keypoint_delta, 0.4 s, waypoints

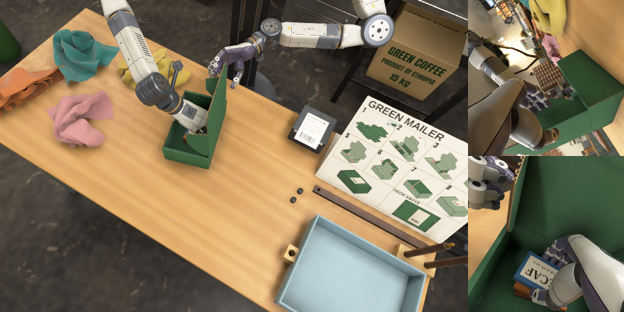R -48 837 512, 10 97 20, 92 -2 -39, 51, tips 18 12 124, 21 79 125, 4 78 125, -13 77 121, -27 75 109. L 23 740 605, -22 21 -95, 97 -1 -23, 40, tips 15 -20 124, 21 -73 125, 4 -76 125, -12 -73 122, -27 -76 109. Base. Camera 884, 6 90 43, 100 -7 0

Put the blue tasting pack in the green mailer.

R499499501511499499486501509t500510499i500495499m500497499r500499500l500499500 L526479509474538515508523506t500490500i500509500m500509500r500509500l500509500 B500500500
